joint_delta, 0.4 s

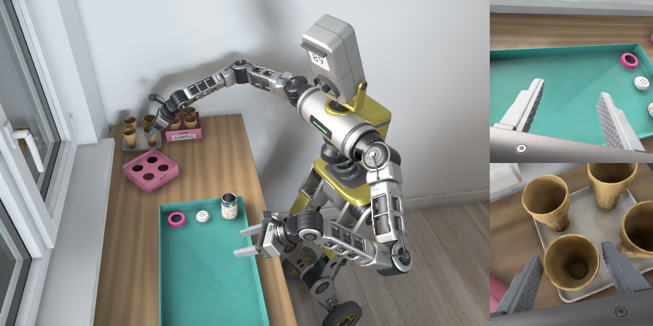R joints 63 76 -72 82 -125 49 48, 537 -572 75, 58 -33 -75, -50 -87 0, 66. L joints 40 52 -16 107 -101 70 -11, 534 239 222, 62 -55 -56, -66 -75 0, 60. Torso joints 406. Base. Camera 881 898 1147, -36 -67 -65, -88 48 0

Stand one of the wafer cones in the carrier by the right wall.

R499500500501499500501497 B500500500
